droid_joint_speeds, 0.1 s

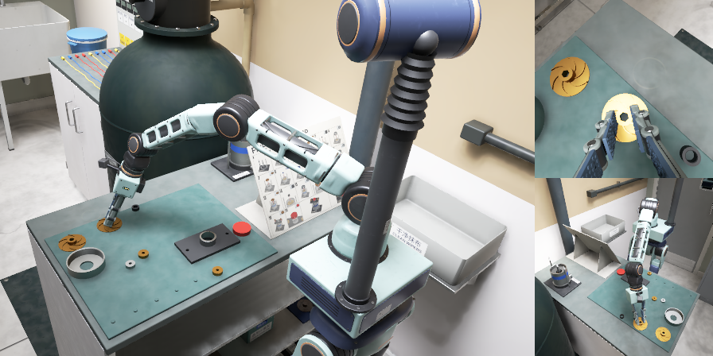R joints -25 69 -4 57 30 37 -55, 687 353 38, 21 35 -91, 85 -52 0, 23. Torso joints 447. Base. Camera -459 779 974, 61 -57 -55, -64 -76 8

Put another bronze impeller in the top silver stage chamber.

[-0.01, -0.27, -0.03, 0.18, -0.03, 0.08, 0.08, 0.91, 0.000, 0.000, 0.000, 0.00]
